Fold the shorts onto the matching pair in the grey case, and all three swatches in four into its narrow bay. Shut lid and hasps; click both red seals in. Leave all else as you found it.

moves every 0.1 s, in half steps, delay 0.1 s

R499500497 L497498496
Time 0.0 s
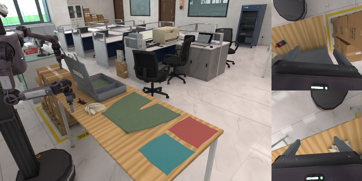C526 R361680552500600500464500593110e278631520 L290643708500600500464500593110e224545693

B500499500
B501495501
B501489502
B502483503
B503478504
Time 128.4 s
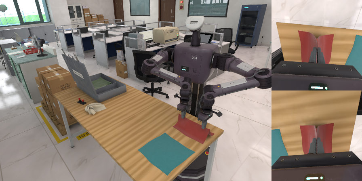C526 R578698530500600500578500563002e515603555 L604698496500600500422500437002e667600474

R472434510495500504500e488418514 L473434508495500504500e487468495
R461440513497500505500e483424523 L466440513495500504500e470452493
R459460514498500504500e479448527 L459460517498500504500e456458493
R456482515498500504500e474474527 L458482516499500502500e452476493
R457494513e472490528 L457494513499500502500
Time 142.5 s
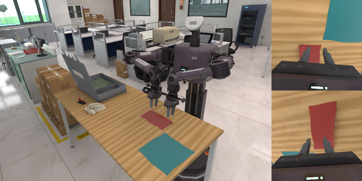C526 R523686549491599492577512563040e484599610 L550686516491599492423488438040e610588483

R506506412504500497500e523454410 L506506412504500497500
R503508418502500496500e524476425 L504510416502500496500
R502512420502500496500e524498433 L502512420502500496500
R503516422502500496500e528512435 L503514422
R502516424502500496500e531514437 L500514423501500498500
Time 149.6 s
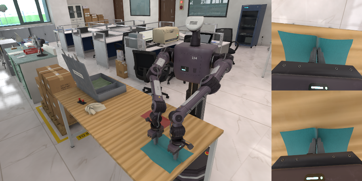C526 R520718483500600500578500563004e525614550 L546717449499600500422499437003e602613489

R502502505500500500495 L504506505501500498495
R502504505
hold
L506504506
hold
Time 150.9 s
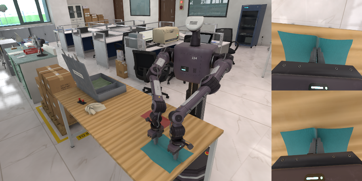C526 R520718483500600500578500563002e525614550 L546717449500600500422499437002e601613489

R502478505 L506478506
R500460504 L504460505e505486491
R502448505 L504450505
R502446508 L505448507
R502448505 L503446506
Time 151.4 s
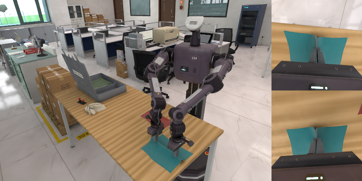C526 R520710483500600500578500563002e521609552 L546710449500600500422500437002e605608486

R500446504 L504446505
R502446505499500502500 L504446505499500502500
R503444506497500505500 L506444506495500504500
R508442506496500507500 L510442507494500506500
R509452509494500506500 L512452511494500506500
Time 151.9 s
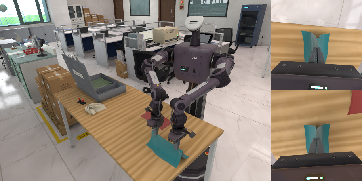C526 R520696484498600499578502563002e515600554 L547696449498600498422497437002e612598481

R513468514494500506500 L518468514494500506500
R523482521494500508500 L526482523494500508500
R532490529493500510500e486486513 L536490530494500508500e560486480
R538500531494500508500 L539500532494500508500e553494485
R535510532495500504500 L538508531496500507500e547504489
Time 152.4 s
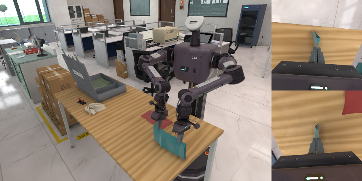C526 R525688487491599493577512563002e510594559 L553688454491599492423489437002e627591475

R533522531496500503500 L533522531497500505500e536510492
R532530529495500504500 L530530529495500504500
R531532528494500506500 L531532528495500504500
R531528528494500508500 L531528528494500508500
R531526528494500508500 L531526528493500510500
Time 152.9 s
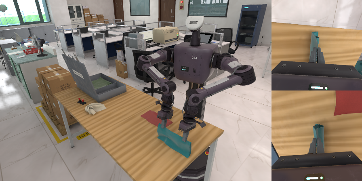C526 R535694495486598488576518562002e508597560 L562694461486598488424482438002e639593472

R531528528493500510500 L531528528493500510500
R527530526493500510500 L530530525493500510500
R527530526493500510500 L528530524493500510500
R529528527493500510500 L527528526491502509500
R529528527490500510500 L529526527490502510500
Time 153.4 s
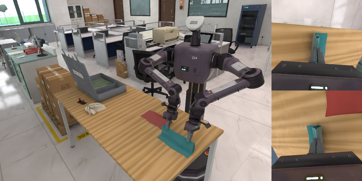C526 R543702502477596482574529560002e510602558 L570702468477596482426470439002e651598472

R529528527489500512500e525520482 L529526527491500513500
R527526526491500513500e532518478 L529528527491500513500
R527528526491500513500e534524479 L527528526489500512500
R525528525489500512500e535526480 L526528523489500512500e541532513
R521524520490500510500 L521522520492500511500e540534514
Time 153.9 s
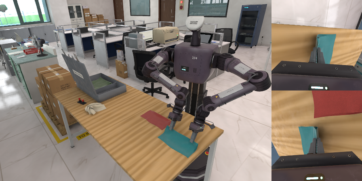C526 R551710508466590473570543557002e518607553 L578710475467590473430457443002e661604473

R517516516494500508513 L517514516494500508513e530524511
R510506512 L510506510
R505496507499500502528 L503498506499500502528
R503492506 L502492505
R503488506500500500521 L503488506500500500538
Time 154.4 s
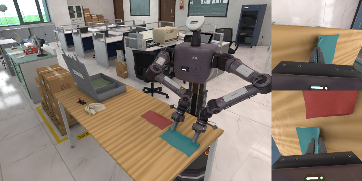C526 R555714511461587469567550555019e524611551 L582714478461587469432451445002e669609475

R506486506502500496500 L505484507502500496500
R508484506504500493500 L507484508504500493500
R507480508507500490500e485474503 L507480508507500490500
R507474508512500486500e486454501 L505472507511500488500
R503462506514500482500 L503460506514500482500
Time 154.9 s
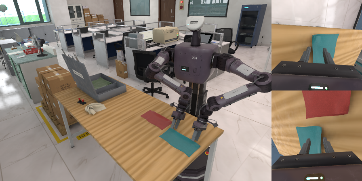C526 R557710513465589472569545556040e522608551 L584710479465589472430455444040e670606475

R503454506515500481500 L503456506515500481500
R500468504511500488500 L502470505509500487500
L501488503
hold
hold
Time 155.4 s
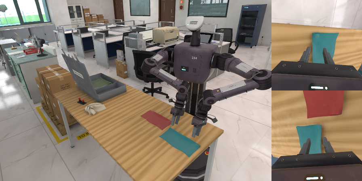C526 R557702513476595481574530560040e516601554 L585702480476595481426469440040e666602474

hold
hold
L495498504
R498500504 L495500504
R499500502 L496500503
